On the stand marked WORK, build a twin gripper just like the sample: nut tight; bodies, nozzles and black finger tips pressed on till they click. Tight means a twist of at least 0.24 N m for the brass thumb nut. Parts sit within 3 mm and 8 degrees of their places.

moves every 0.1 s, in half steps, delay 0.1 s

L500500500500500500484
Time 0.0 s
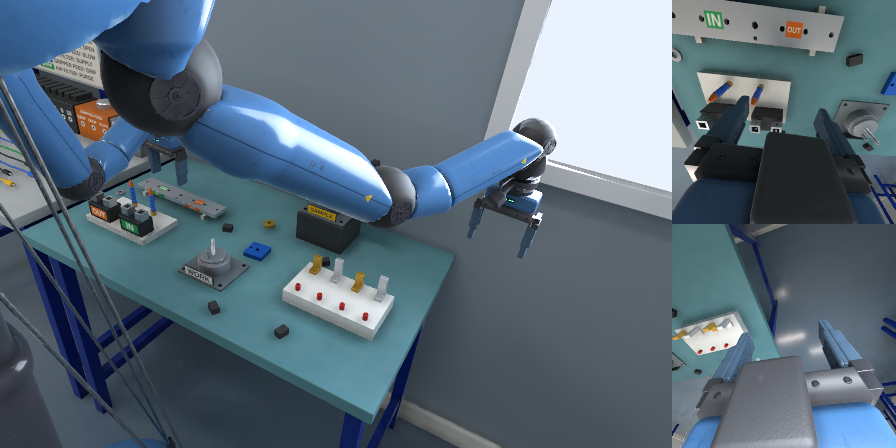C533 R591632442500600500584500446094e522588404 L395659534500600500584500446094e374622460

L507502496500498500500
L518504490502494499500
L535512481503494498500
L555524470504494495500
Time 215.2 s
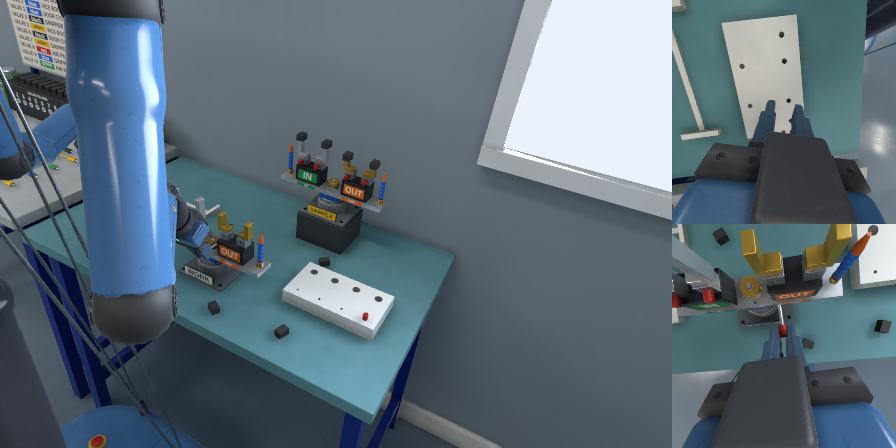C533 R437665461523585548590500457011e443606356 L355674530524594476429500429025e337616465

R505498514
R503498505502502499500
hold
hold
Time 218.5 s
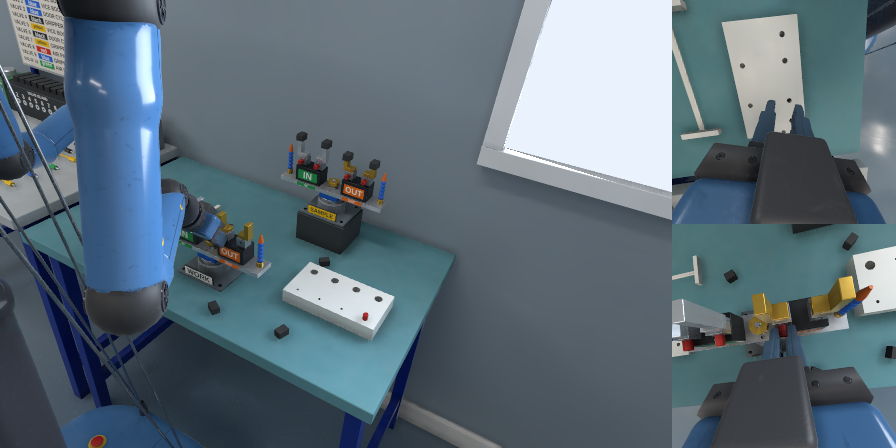C533 R442665473528579554589500454011e437609362 L355674531524594476429500429025e337616465

hold
R500500500500500500512
hold
hold
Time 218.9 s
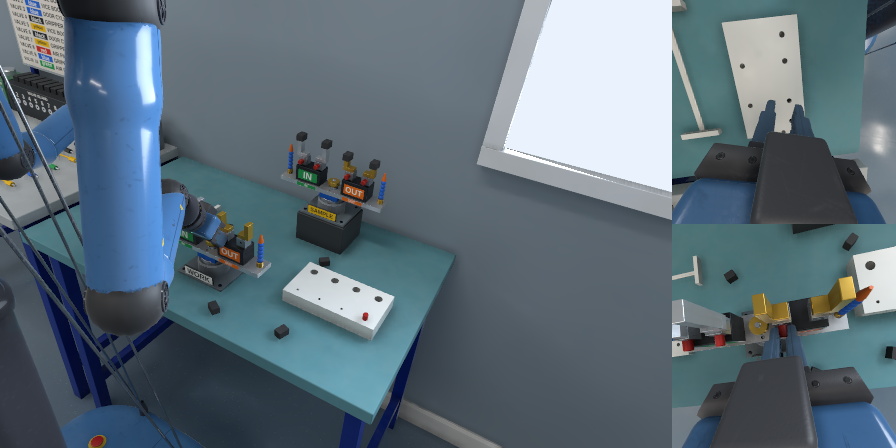C533 R442665473528579554589500454011e437609362 L355674530524594476429500429025e337616465

hold
R499498498
R494494487
R489488476500500500511
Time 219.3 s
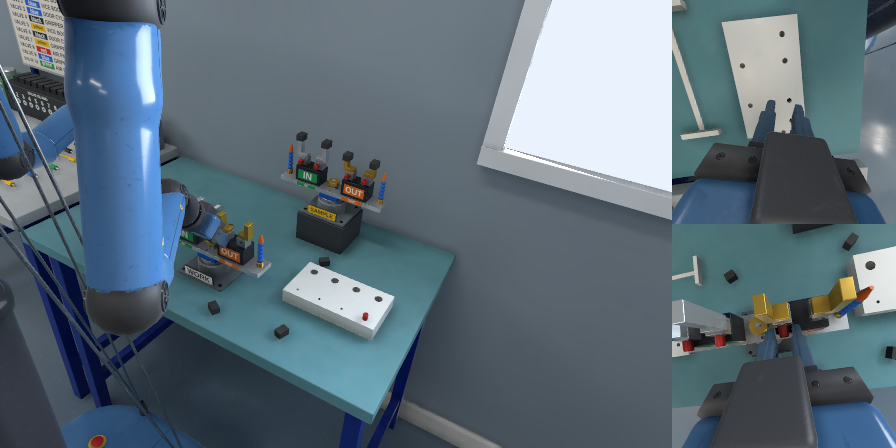C533 R442665473528579554589500454023e438609362 L355674530524594476429500429025e337616465

R484486470497498502500
R483486471492494506500
R485492474481486508500
R490496478471480510500
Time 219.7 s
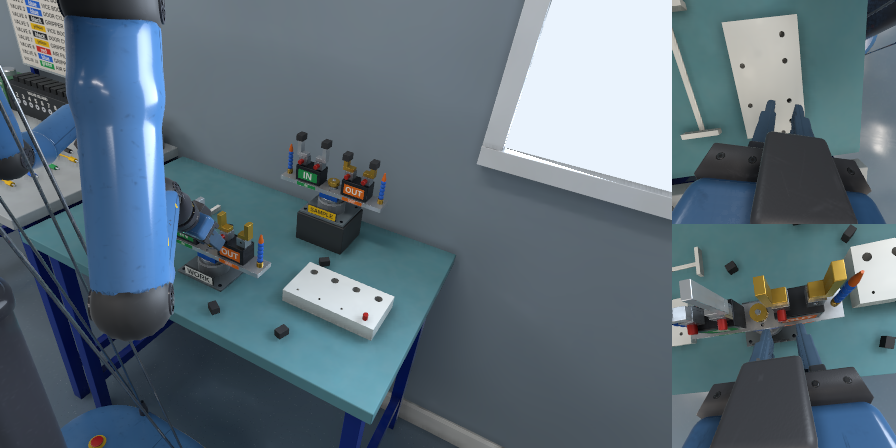C533 R439662467525581552590501456034e441607358 L355674530524594476429500429025e337616465

R508496480460476508500
R531496482452478504500
R555496482450482497500
R569498485453486491500
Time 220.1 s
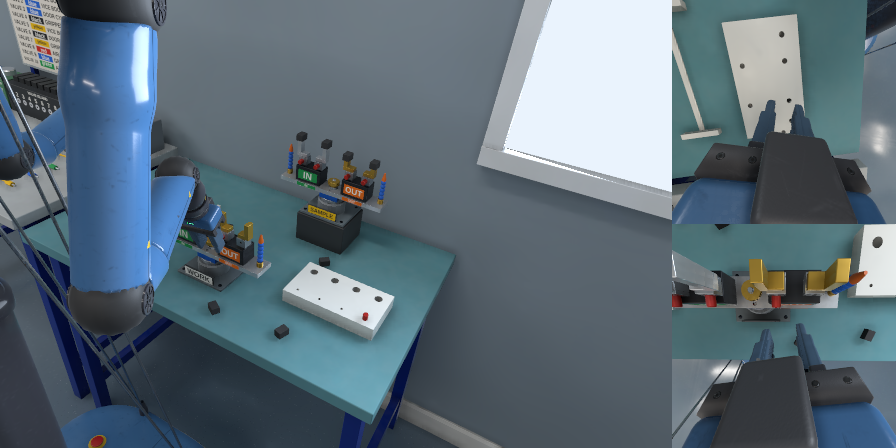C533 R441661462514594530596495471034e431611364 L355674530524594476429500429025e337616465

R563498489463492489500
R548496492473494489500
R539498493480496492500
R539498493482496491500
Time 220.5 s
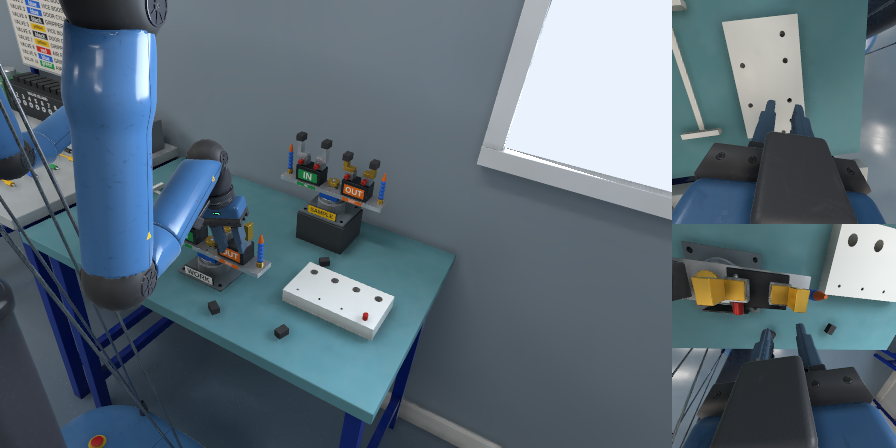C533 R454661460519598505597482483034e428615379 L355674531524594476429500429025e337616465

R557498491476490490500
R578500486470484491500
R599506482464480493500
R614510476463476496500
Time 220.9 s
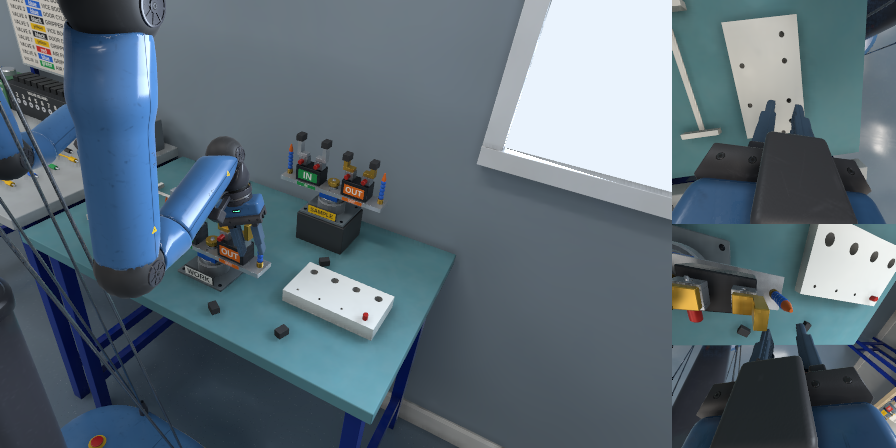C533 R466661457525596489596474494034e428617388 L355674530524594476429500429025e337616465

R617512469465476502500
R610514467470476506500
R592514472476480507500
R571512476482486505500
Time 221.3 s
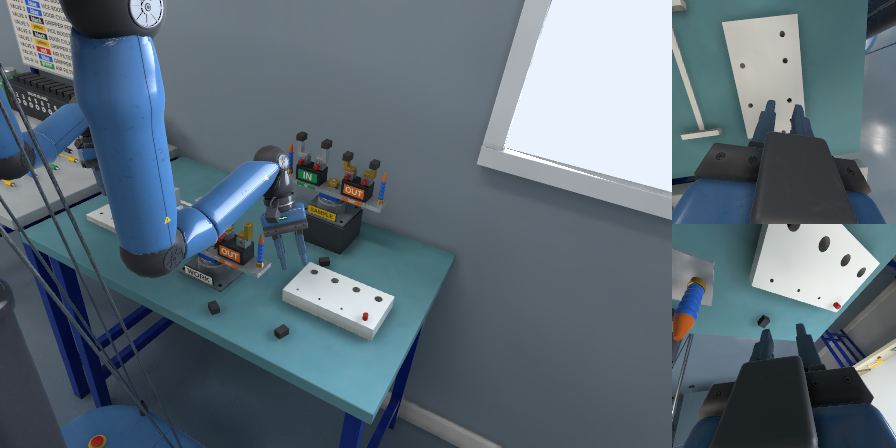C533 R491664451528591470596477518034e433618401 L355674531524594476429500429025e337616465

R551508483488490503500
R539508486489492502500
R548510485488490503500
R565516478483488507500
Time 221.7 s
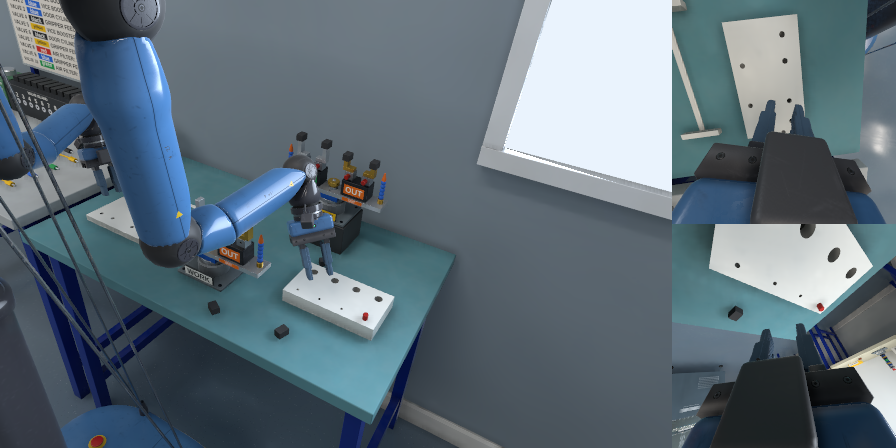C533 R504666447527588462594484529034e438617407 L355674530524594476429500429025e337616465

R585524472476484507500
R597532466470480506500
R585536469468478500500
R565536478471480496500
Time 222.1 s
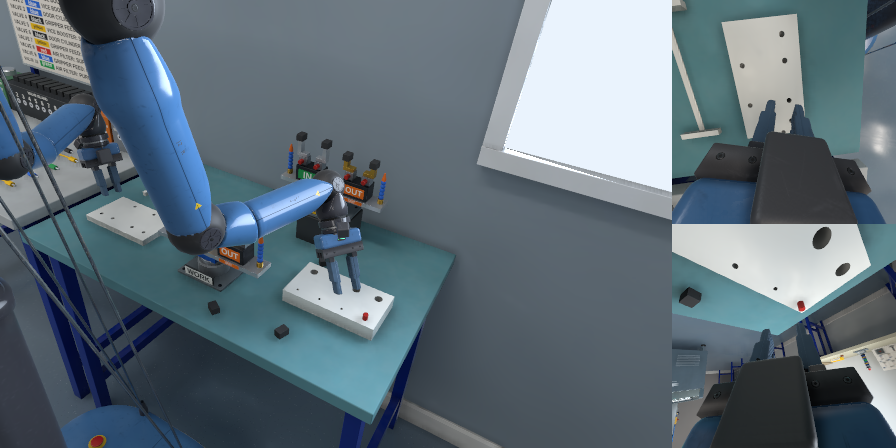C533 R521671441527582450591495542034e448615415 L355674530524594476429500429025e337616465

R537528487479484495500
R514518495488490493500
R502512499495494496500
R500506500499498498500
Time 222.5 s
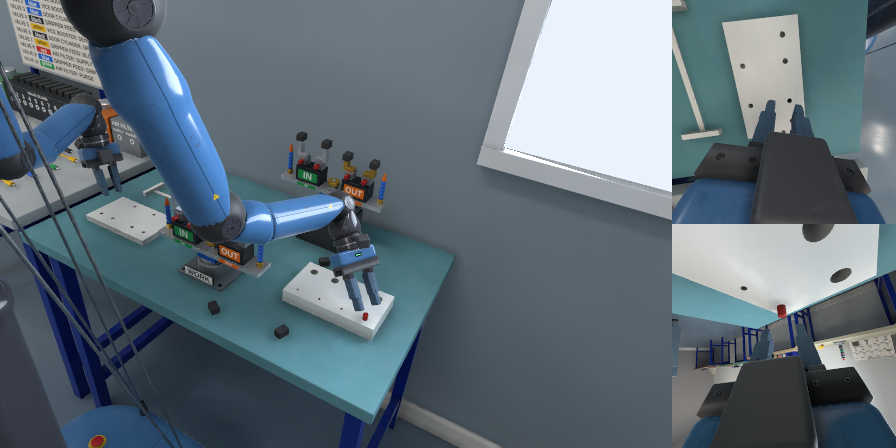C533 R531678438536572440585501552034e454613420 L356674531524594476429500429025e337616465

hold
hold
hold
hold
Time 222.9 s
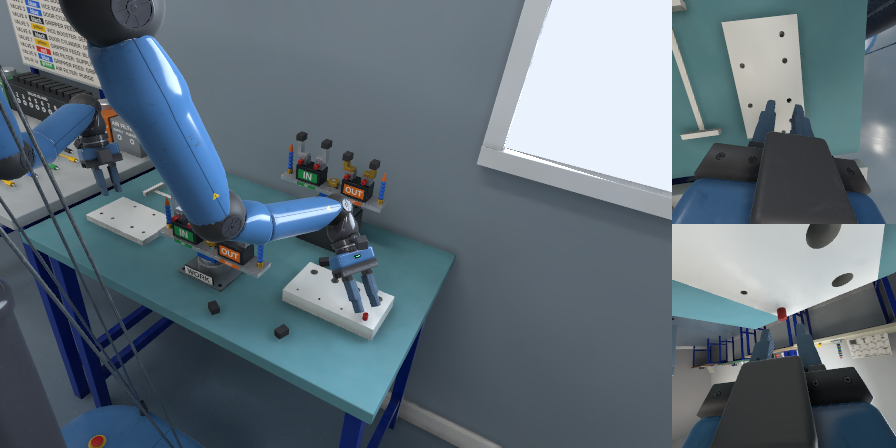C533 R531679438537571440585500553034e454612420 L355674530524594476429500429025e337616465

R502510499
R503524501499500498500
R503528501
R503526501
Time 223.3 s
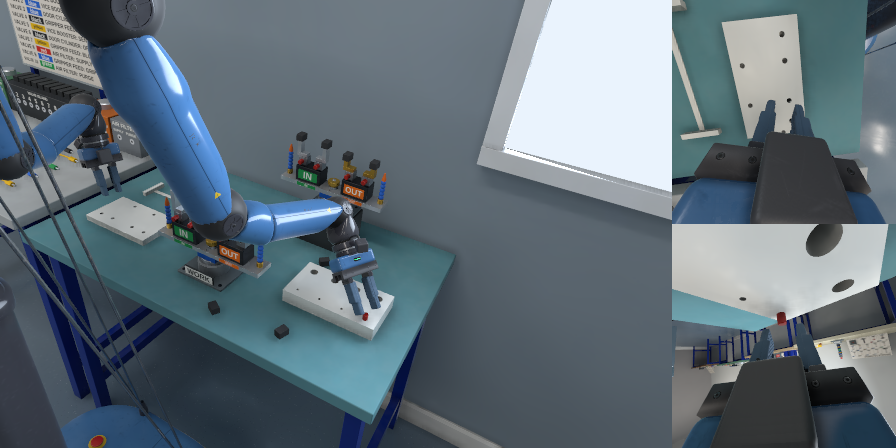C533 R531681438537571440585500553034e455612421 L355674530524594476429500429025e337616465

R502516499
hold
hold
R497498499500500500466
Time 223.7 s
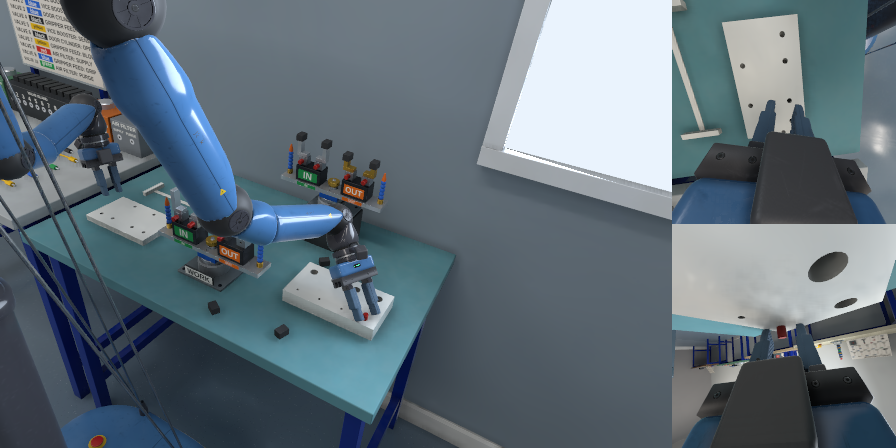C533 R532685438538570440585500553034e456611423 L356674531524594476429500429025e337616465

hold
hold
hold
hold
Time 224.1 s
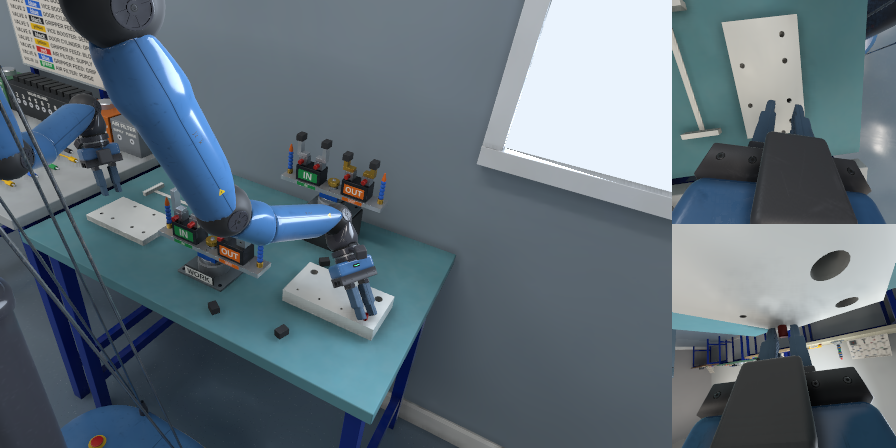C533 R531685438538570440585500553012e456611423 L355674530524594476429500429025e337616465

hold
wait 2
R500486500
R500470500
R500454500
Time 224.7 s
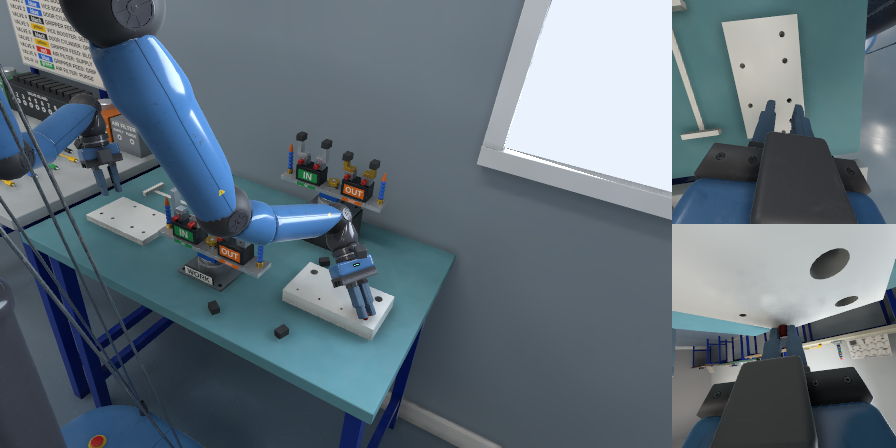C533 R531684438537570440585500553011e456611422 L355674530524594476429500429025e337616465

R500444500502500499500
R494452502503502501500
R482466502504504502500
R458476509510508501500
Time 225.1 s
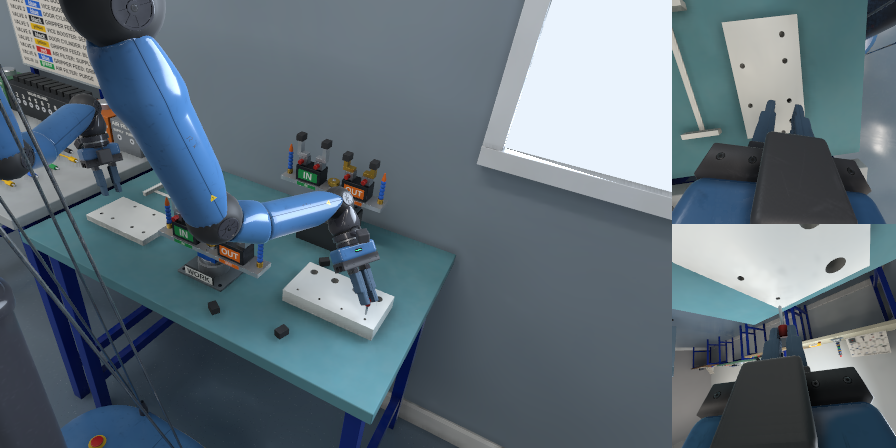C533 R531673438537572441585499553011e452613419 L355674530524594476429500429025e337616465

R431480515517512500500
R407482519523516502500
R392482522526520499500
R397486523525520498500
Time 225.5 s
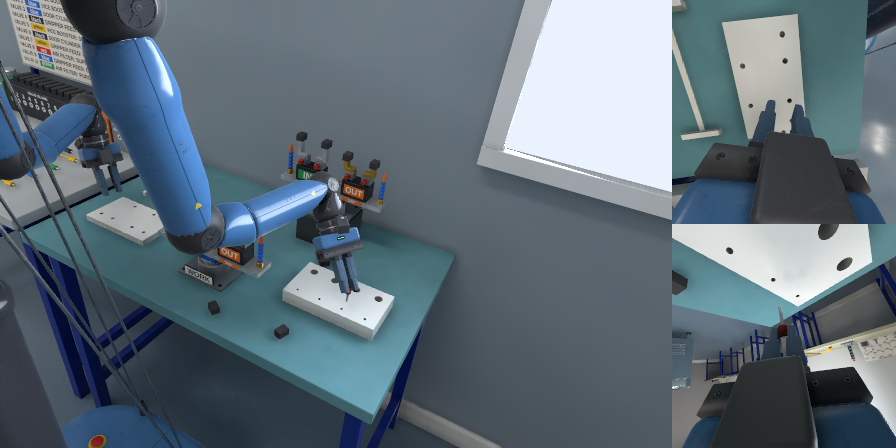C533 R517669441532579447589494545011e444616413 L356674531524594476429500429025e337616465

R412490520521516498500
R437494514514512500500
R458498509512510499500
R456498510512510497500
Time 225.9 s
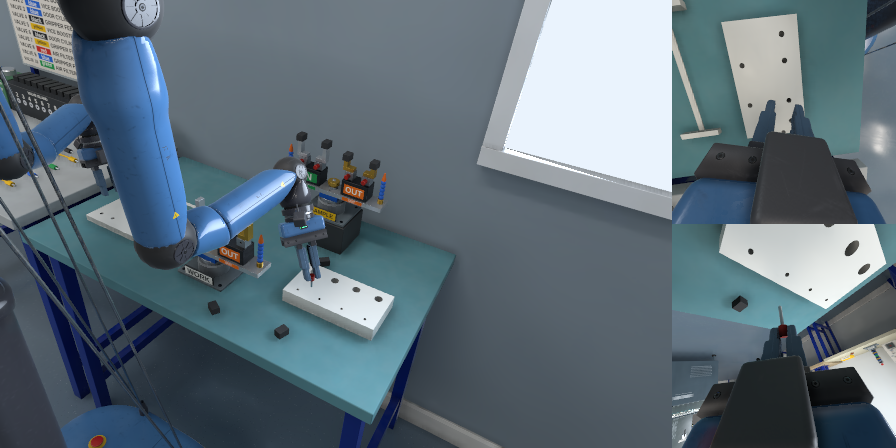C533 R497666445528586457593486533011e436617405 L355674530524594476429500429025e337616465

R443494512515512497500
R419492516522518497500
R401492518528524495500
R389494517537528497500
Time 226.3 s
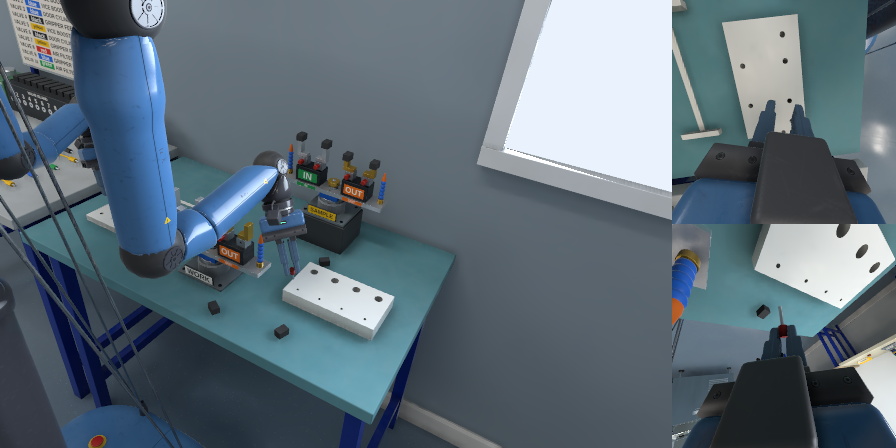C533 R484665448527590465596480521011e431618398 L356674531524594476429500429025e337616465

R386496514545530499500
R401500507547528502500
R419502502547524505500
R443504498541518506500
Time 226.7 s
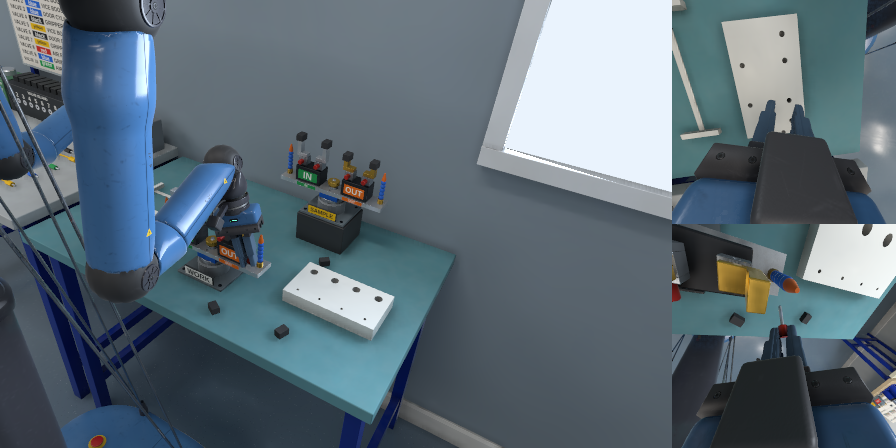C533 R461664451524597489597475493011e427615380 L355674530524594476429500429025e337616465

R463506496532512508500
R478506496523508506500
R483504497522506504500
R479504497529506504500
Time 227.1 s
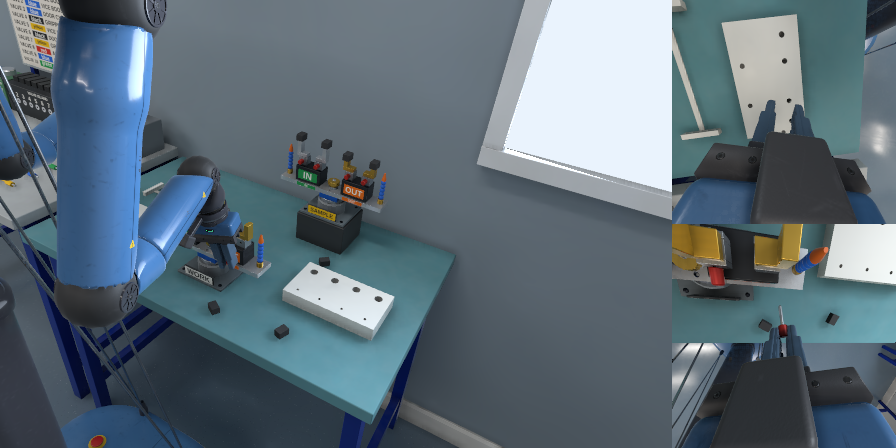C533 R451665450519598511596484478011e426611365 L355674530524594476429500429025e337616465

R476504500541508504500
R481502508550512500500
R491502516555518496500
R503500527552518491500
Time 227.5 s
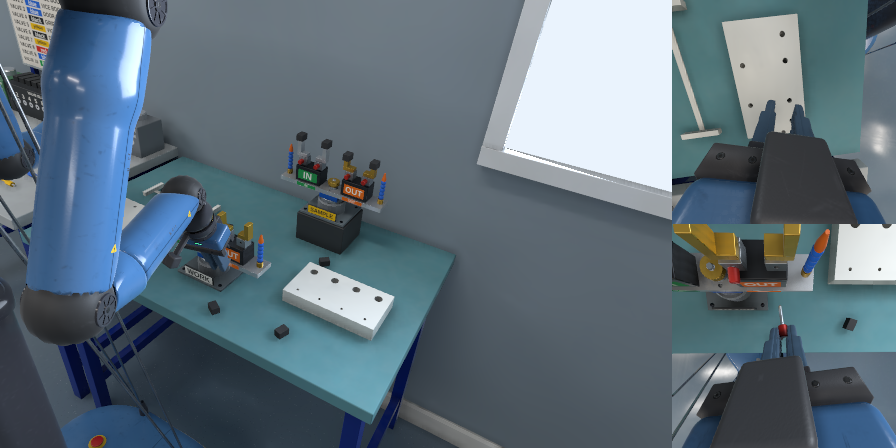C533 R447665451519591537594493468011e425603350 L355674531524594476429500429025e337616465

R512496535543518488500
R512496533529514490500
R508498523517508493500
R506498513508504497500
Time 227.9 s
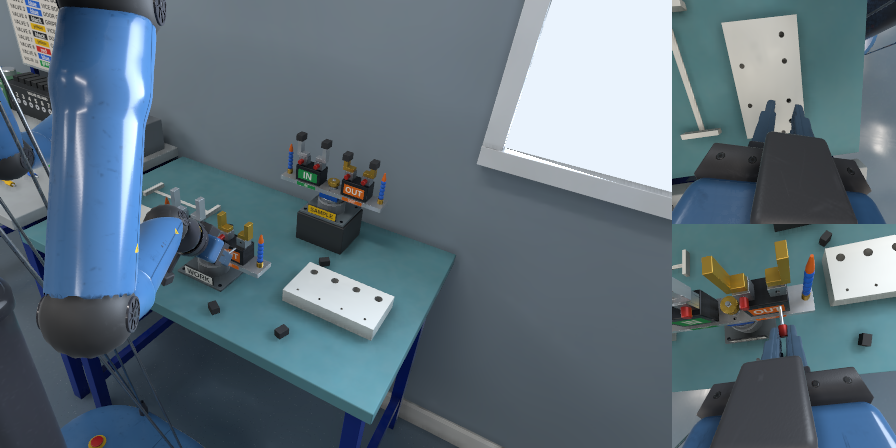C533 R448665457531574560589500455011e436599345 L355674530524594476429500429025e337616465

hold
R500498500
R500500500
hold
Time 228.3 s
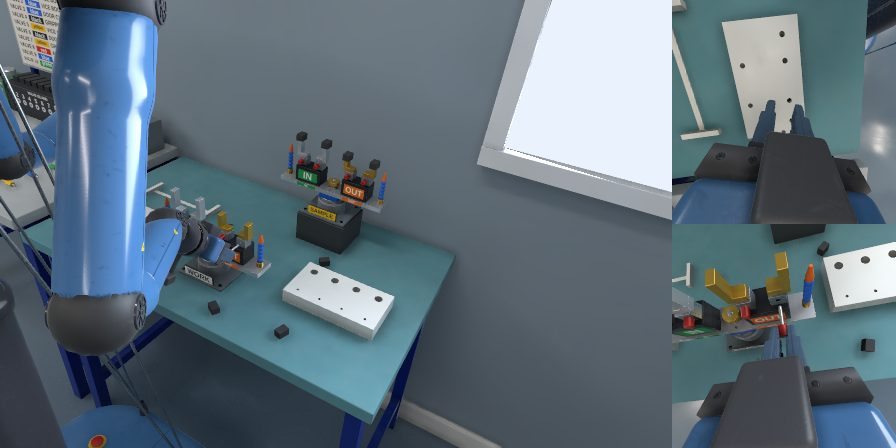C533 R449665459533571562588500453011e437600346 L355674530524594476429500429025e337616465

hold
hold
hold
hold
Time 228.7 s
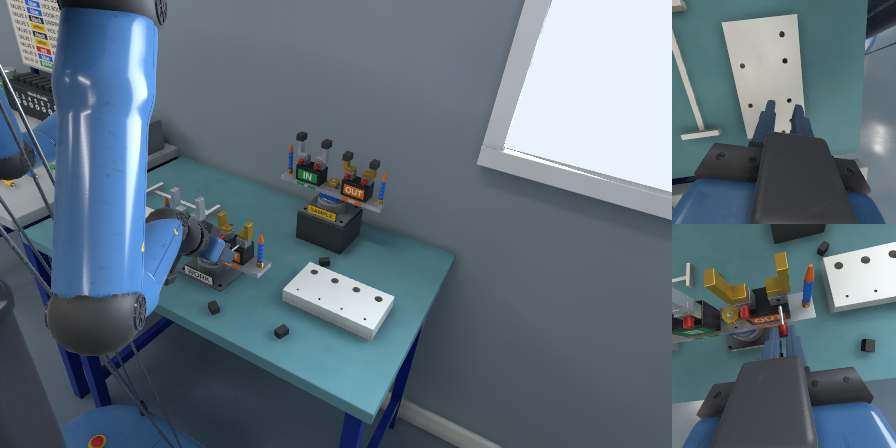C533 R449665459533571562588500453011e436600346 L355674530524594476429500429025e337616465

R501498504502500499500
R503498508503498498500
R504498509
R506498508
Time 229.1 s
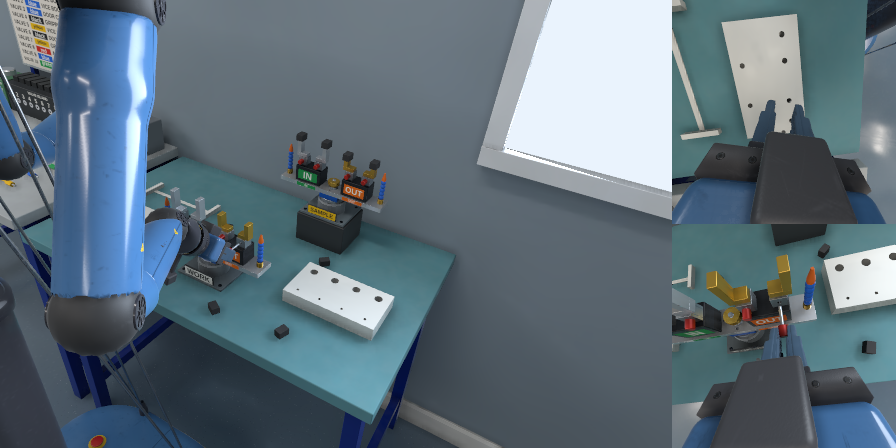C533 R449665460533570563589500453011e436600346 L355674530524594476429500429025e337616465

R505500511
R504500509
R503498505
R501498502
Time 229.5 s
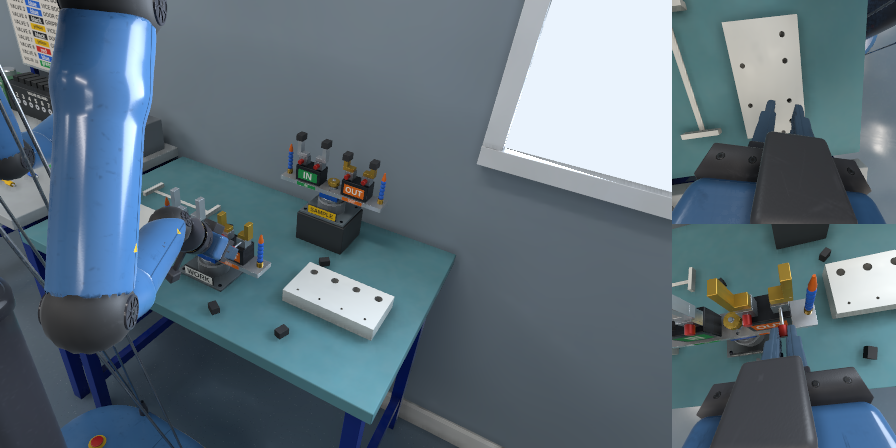C533 R451665462533570563589500454011e433601348 L355674530524594476429500429025e337616465

hold
hold
R505500511
R512500521
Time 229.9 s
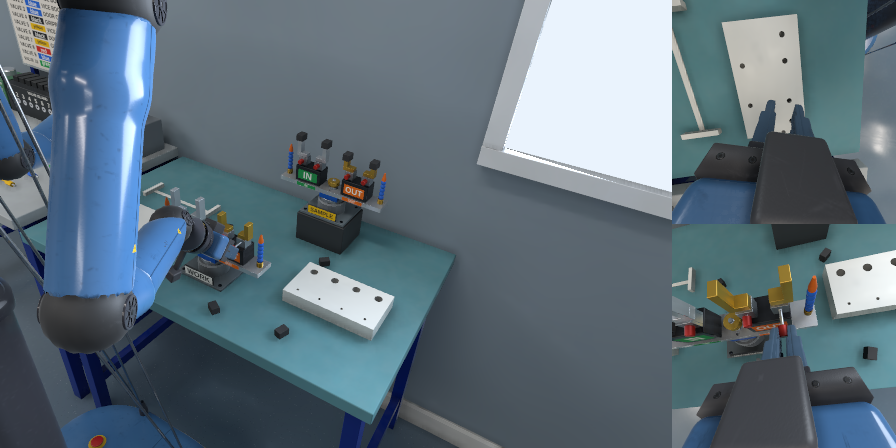C533 R451665462533570563589500454011e433602348 L355674530524594476429500429025e337616465

R513500523
R512500521
R506500513
hold
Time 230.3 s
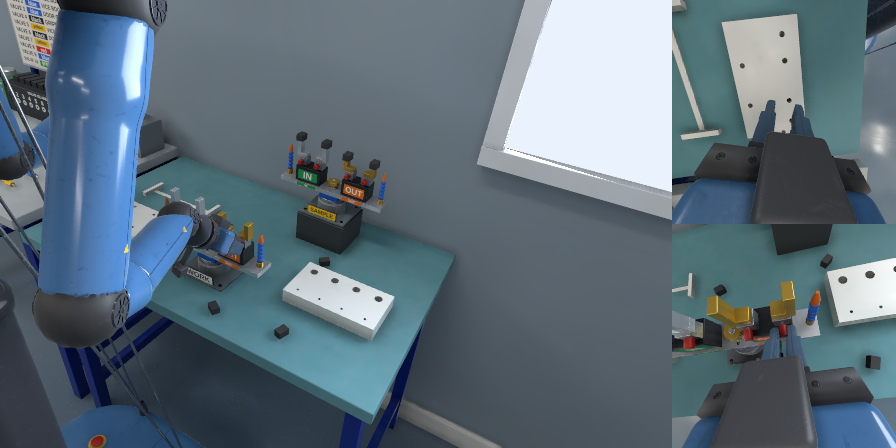C533 R453665467533570563589500454011e429604352 L355674530524594476429500429025e337616465

hold
R500498500500500500512 L504486499500496500516
L514474500500490500500
L543472500499482498500
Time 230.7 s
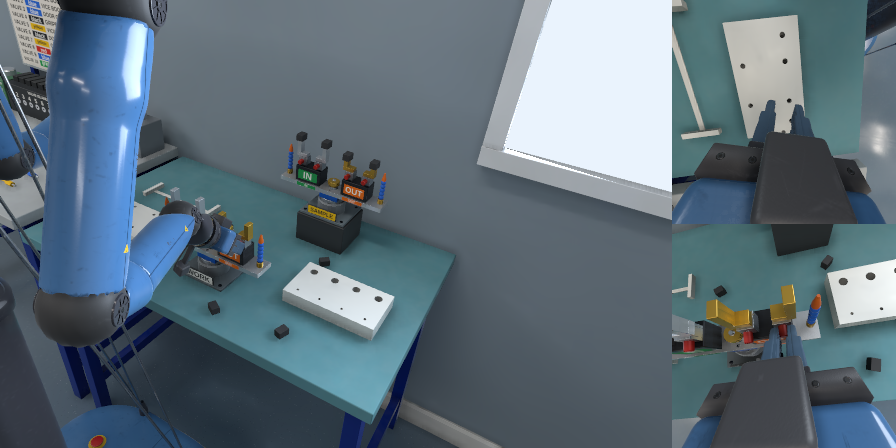C533 R453665467533570563589500454011e429604353 L356673530524594476430500429025e337616465

L569476499499478498500
L578488498499480498500
L575500497499482498500
L560506500499488498500
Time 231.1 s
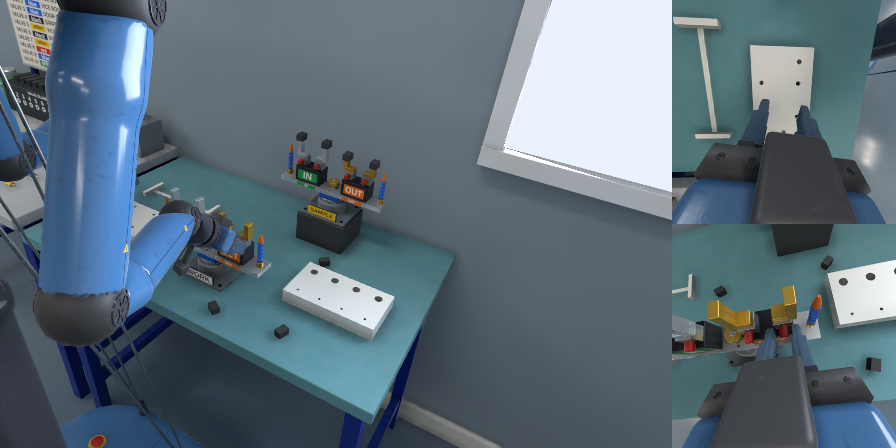C533 R453665467533570563589500454023e429605353 L369668530528594479441500419041e339617464

L548506499499492498500
L562510499501488497500
R499500498 L585516501501484497500
R494494487 L605518499499480498500
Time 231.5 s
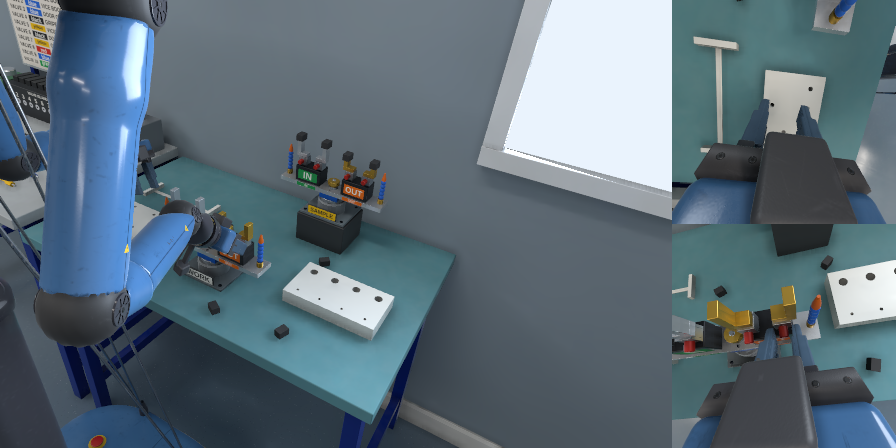C533 R453665467533570563589500454023e429604353 L382670530530593482449500414041e341616464

R489488476 L617520498499478498500
R488486472 L611518497502478499500
R488486475 L593516498502482499500
R492492484 L565512500501488497500
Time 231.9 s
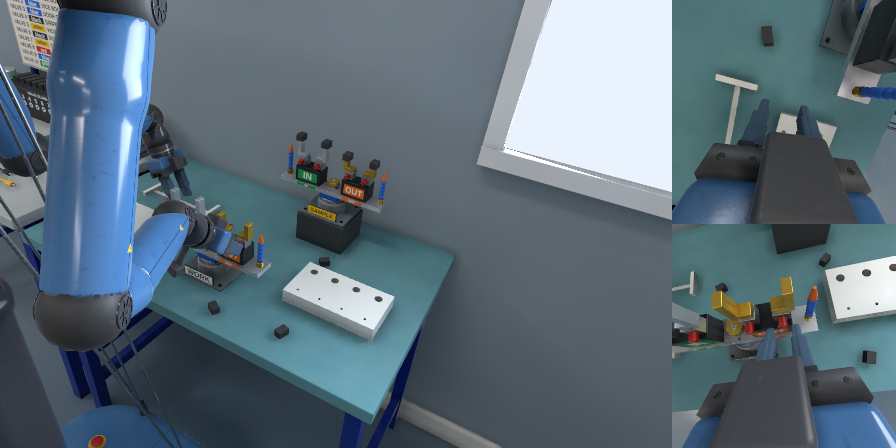C533 R451663463533570563589500454023e432602348 L406674530533593486463500407041e347615469

L546508500501490497500
L553512500499488498500
L569520502499486498500
L577534499502482499500
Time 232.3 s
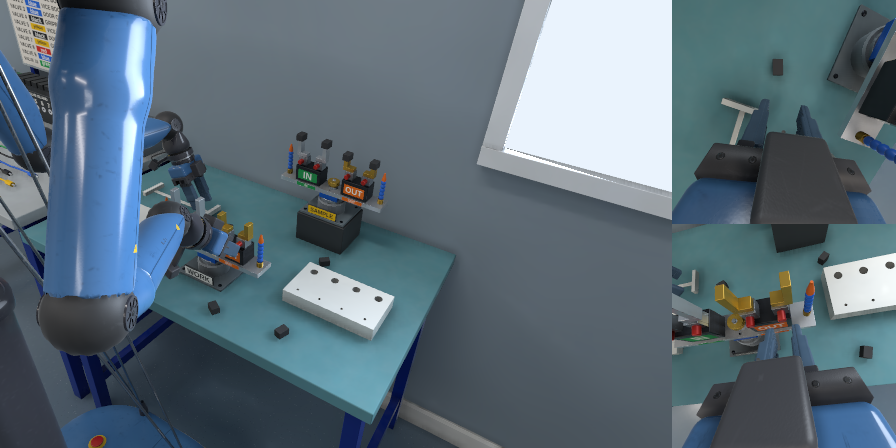C533 R450662461533570563589500454023e434601347 L420677530535593489472500404041e352614472

L574546499502478499500
L548544499501482497500
L518532502501490497500
L503518501
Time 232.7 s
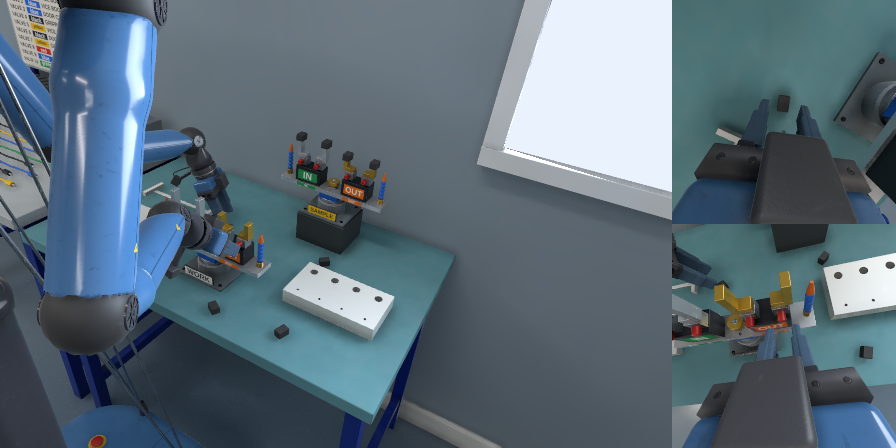C533 R451662461533570563589500454023e434601347 L435686530537593494485500401041e360611476

L498506501500498500500
L498502501
hold
hold
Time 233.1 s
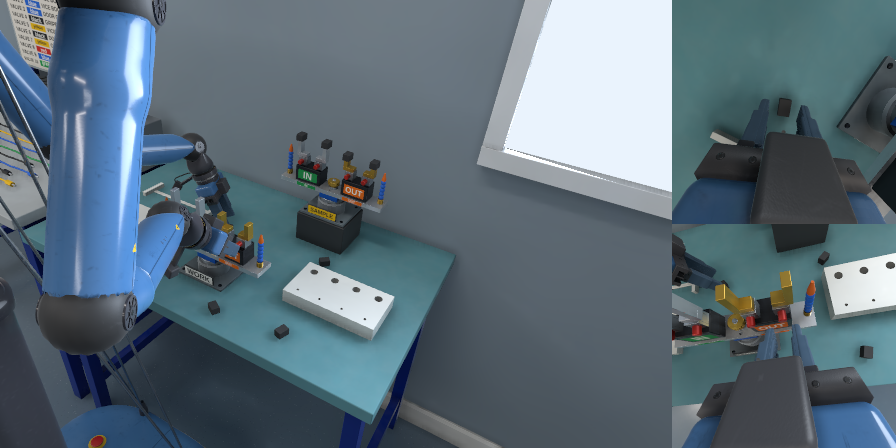C533 R450662461533570563589500454023e434601347 L435688530538593495488500401041e361610477

hold
hold
L502512496
L506524494
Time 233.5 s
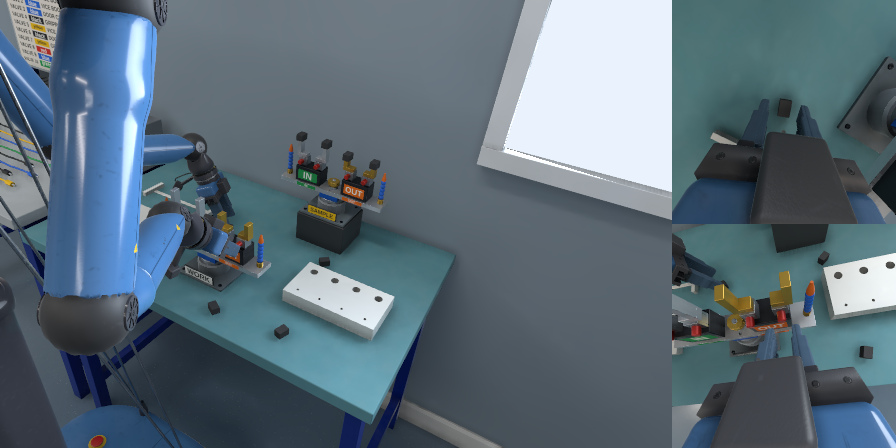C533 R451662461533570563589500454023e434601347 L435688530538593495487500401041e361610477

L505528497
L503528498501500502500
L502516499
hold
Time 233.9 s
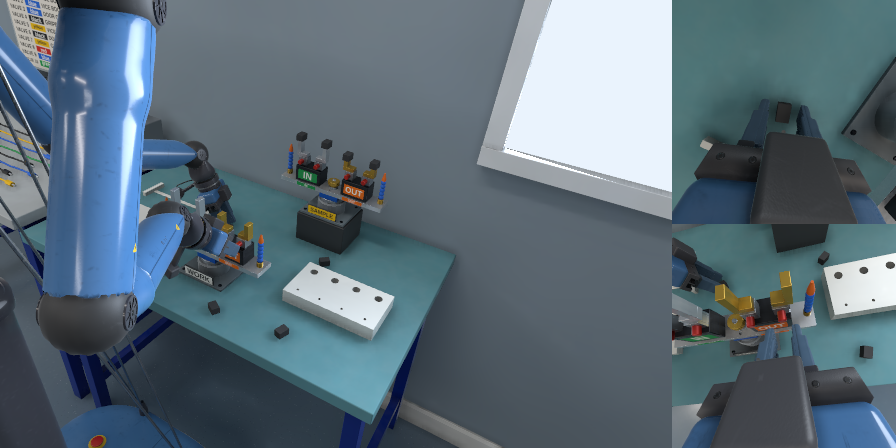C533 R450662461533570563589500454023e434601347 L436694529537593495487500401041e363609478

L500500500
L499500498500500500460
hold
hold
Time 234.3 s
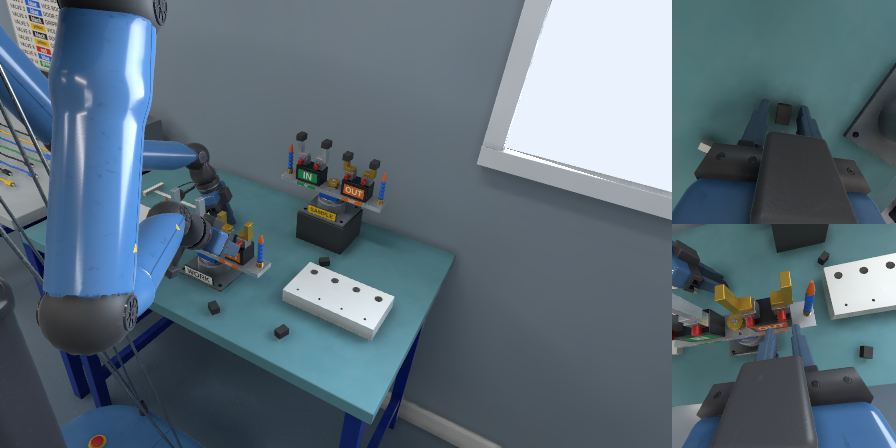C533 R450662461533570563589500454023e434601347 L436695529537593496487500401041e364609479

hold
hold
hold
hold
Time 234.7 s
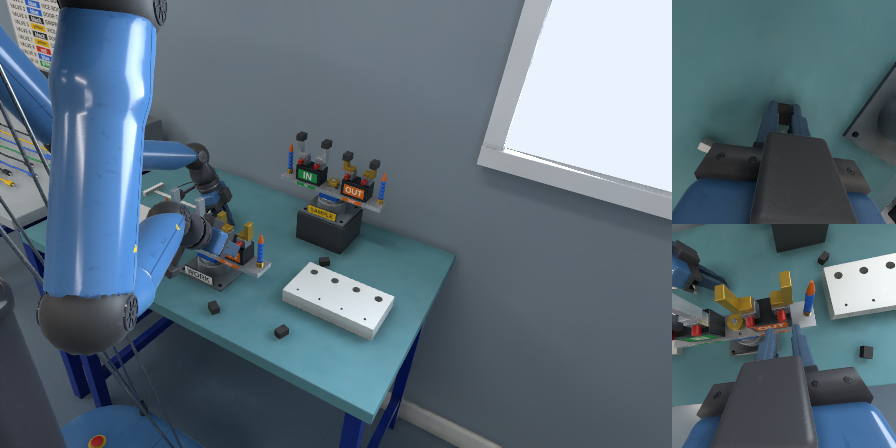C533 R450662461533570563589500454023e434601347 L436695529537593496487500401018e364609478

hold
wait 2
L500488500500498500500
L500472500500494500500
L498454497500484500500
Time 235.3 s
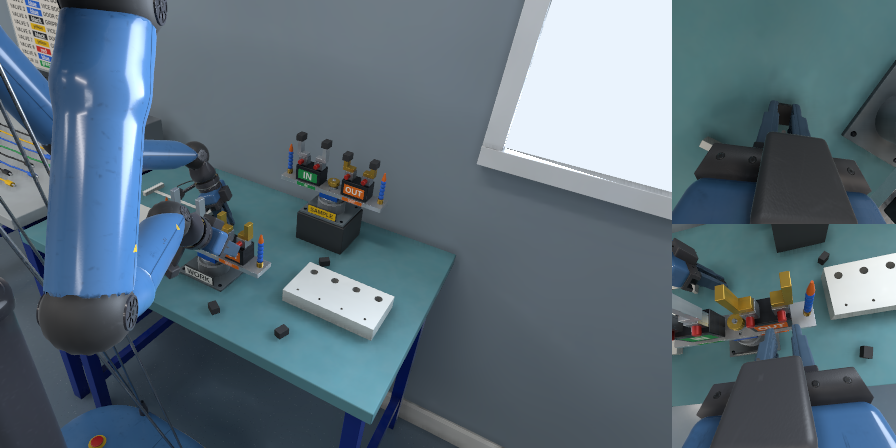C533 R450662461533570563589500454023e434601347 L436693529537593496489500401018e363609478

L493438493500472500500
L484426480500466500500
L475422471500464500500
L477434470500468500500
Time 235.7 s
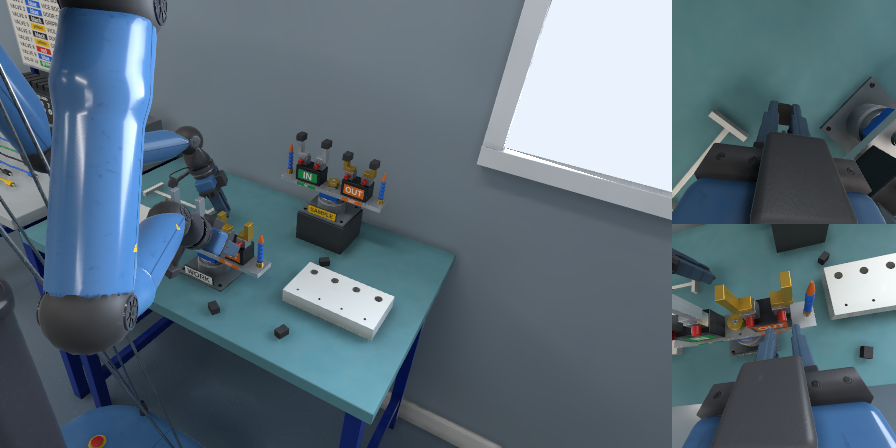C533 R450662461533570563589500454023e434601347 L434679526537593504510501401018e356613470

L480452475499476498500
L485464481499482498500
L488468482498486501500
L482458476498480501500
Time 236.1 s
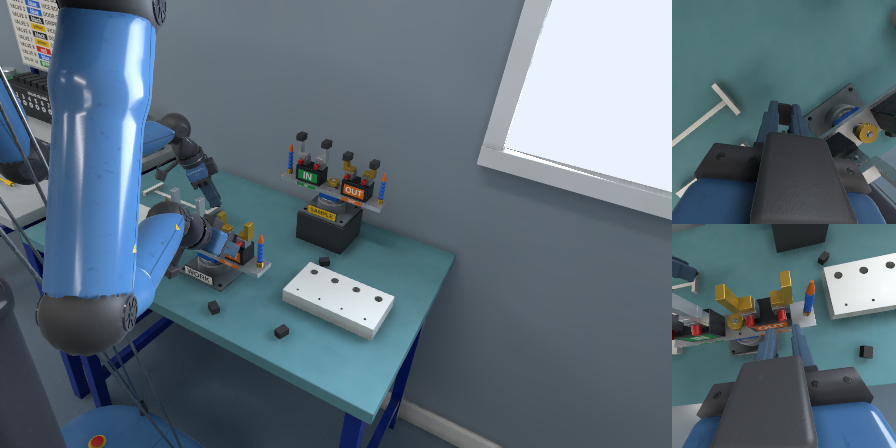C533 R450662461533570563589500454023e434601347 L429668521536593511528500404018e349616462

L473442467500470500500
L465428456500462500500
R499498498 L461422449500460500500
L464432454500464500500
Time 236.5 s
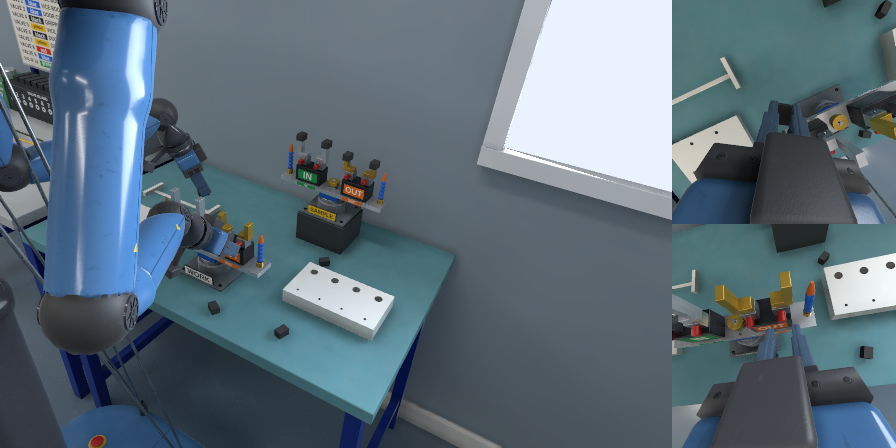C533 R450662461533570563589500454023e434601347 L423654513533593519550500413018e343617455

L471450464498470501500
L482466476498478501500
L489476483498484501500
L483474478498480501500
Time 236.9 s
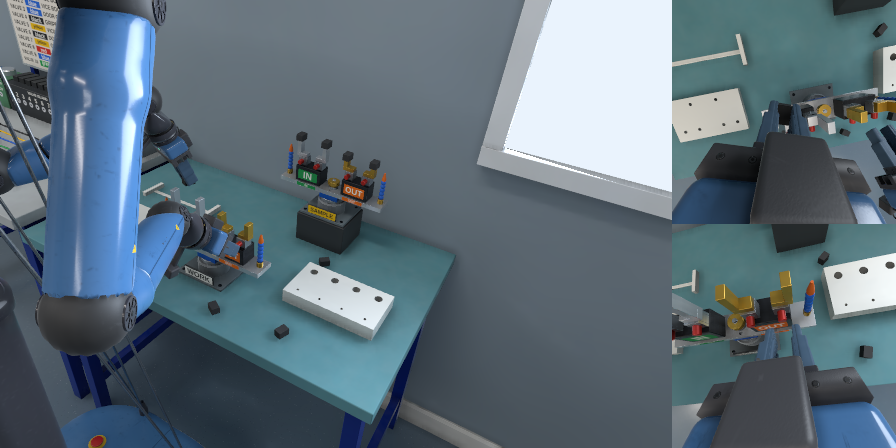C533 R450662461533570563589500454023e434601347 L417644505528593525567500426018e338618451

L475470471500472500500
L474482469500464500500
L475498471500462500500
L483512482501470502500
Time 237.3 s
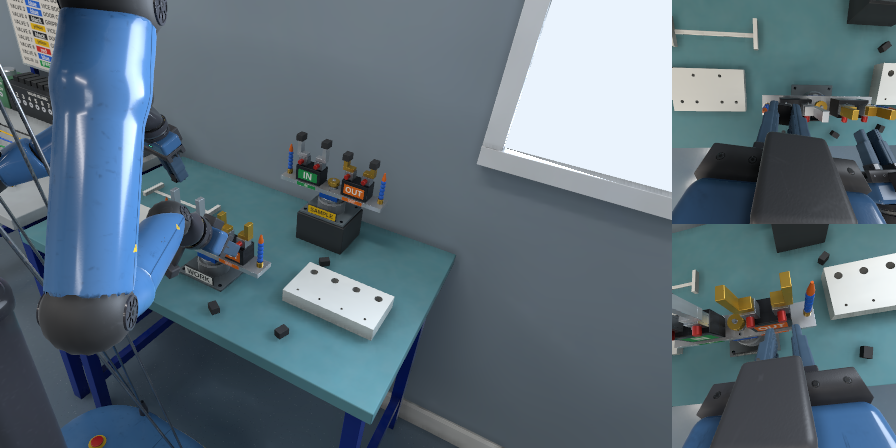C533 R450662461533570563589500454023e434601347 L412639499521593531582500443018e335618449

L494518494500482500500
L500514500
L501508502
hold
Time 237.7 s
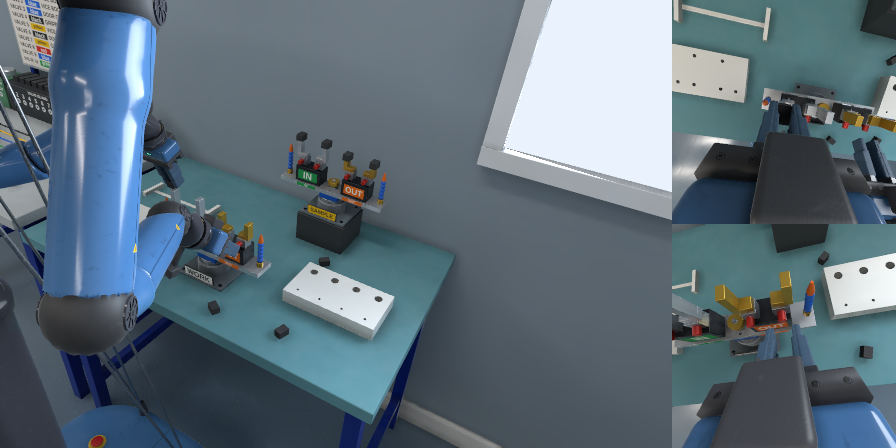C533 R450662461533570563589500454023e434601347 L411642498518593533588500453018e333617449

hold
hold
hold
L500500500
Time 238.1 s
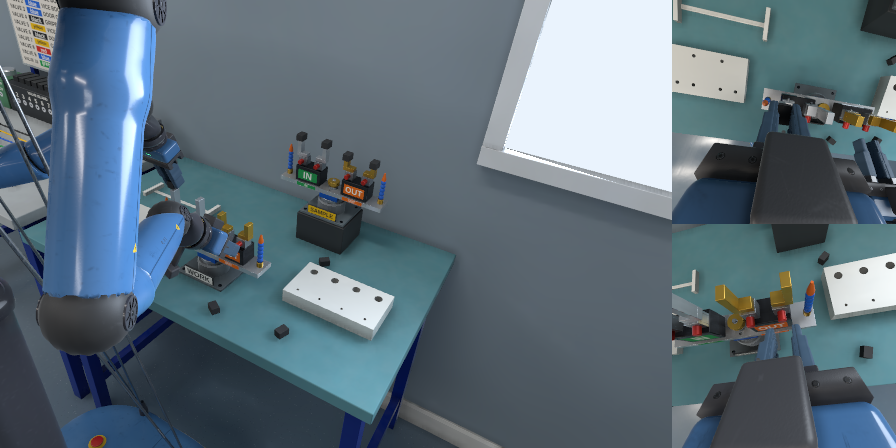C533 R450662461533570563589500454023e434601347 L411642498518593533588500453018e333617448

hold
hold
L500504500
L499506498501498502500
L499510498
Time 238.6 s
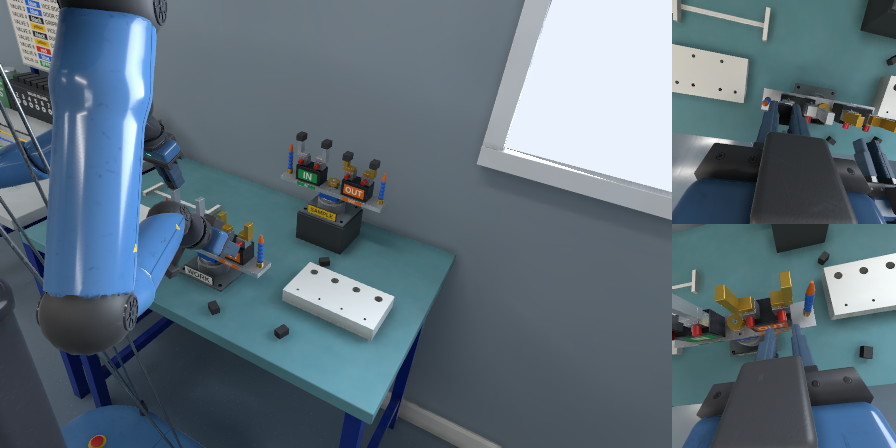C533 R450662461533570563589500454023e434601347 L411643498518593533588500453018e333617448

L500512500
L500518500
L500522500
L501524502
